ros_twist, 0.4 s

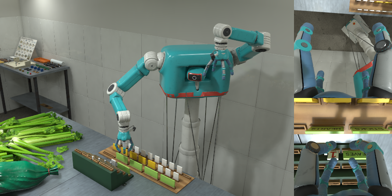R 247 -476 113, 4 0 -100, 100 -6 4, 38, tips 0 -26 123, 25 0 123, 0 26 123, -26 0 123. L 418 -2 621, 0 0 -100, 0 -100 0, 126, tips 0 73 123, 73 0 123, 0 -73 123, -73 0 123. Base. Camera 1857 -574 1063, -92 13 -36, 14 99 1

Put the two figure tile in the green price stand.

right_twist: {linear: {x: -0.049, y: 0.208, z: -0.030}, angular: {x: 0.01, y: 0.04, z: 0.00}}
right_gripper: {position: 0.039}
right_thumb: {thumb_x: 0.000, thumb_y: 0.000, thumb_z: 0.000}
right_index: {index_x: 0.000, index_y: 0.000, index_z: 0.000}
right_middle: {middle_x: 0.000, middle_y: 0.000, middle_z: 0.000}
right_ring: {ring_x: 0.000, ring_y: 0.000, ring_z: 0.000}
left_twist: {linear: {x: 0.000, y: 0.000, z: 0.000}, angular: {x: 0.00, y: 0.00, z: 0.00}}
left_gripper: {position: 0.126}
left_thumb: {thumb_x: 0.000, thumb_y: 0.000, thumb_z: 0.000}
left_index: {index_x: 0.000, index_y: 0.000, index_z: 0.000}
left_middle: {middle_x: 0.000, middle_y: 0.000, middle_z: 0.000}
left_ring: {ring_x: 0.000, ring_y: 0.000, ring_z: 0.000}
cmd_vel: {linear: {x: 0.000, y: 0.000}, angular: {z: 0.000}}
